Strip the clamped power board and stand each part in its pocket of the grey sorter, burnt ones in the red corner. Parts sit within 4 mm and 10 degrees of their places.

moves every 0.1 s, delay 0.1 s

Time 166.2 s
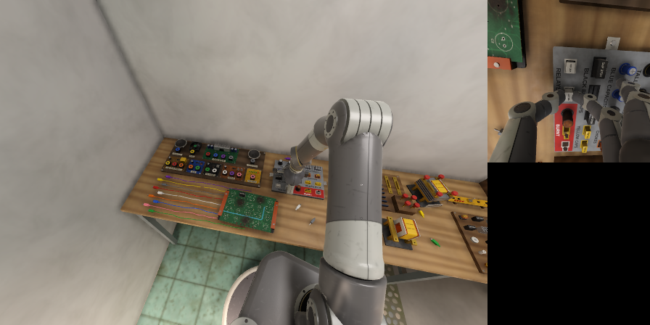C554 R559719377501600505517495598009t500483675i530594677m500515677r470594677e556564325 E526553

Rt500508497m500487495r500501500
Rt500506498m500490496
Rt500502499m500496499r500499500
Rt500499500m500501500r500499500
Rt500498500m500502500
Rt500497500m500503500
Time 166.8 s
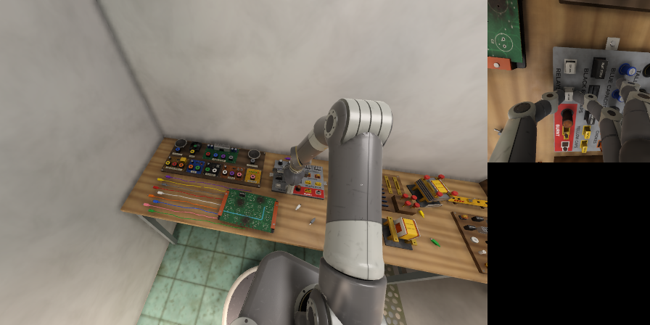C554 R559718378501600505517495598012t500481675i530594677m500517678r470593677e557564325 E526553

Rt500497500
hold
hold
hold
hold
R500492500
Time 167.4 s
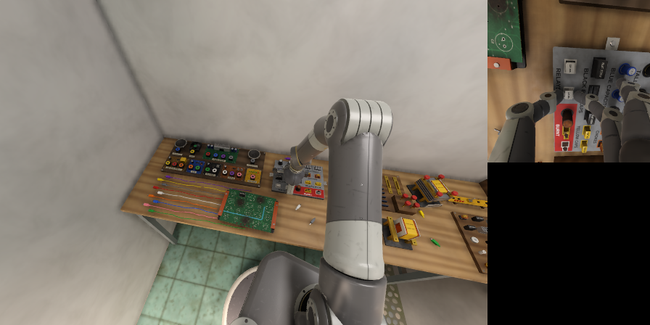C554 R559718378501600505517495598017t500479675i530594677m500519678r470593677e557564325 E526553

R499483500
R495474499i500514493m500501500r500514493
R487470496501500500500t500499500i500519489r500517491
R466476493501501499500i500519489r500521488
R447487489501501499500i500516489m500501500r500518488
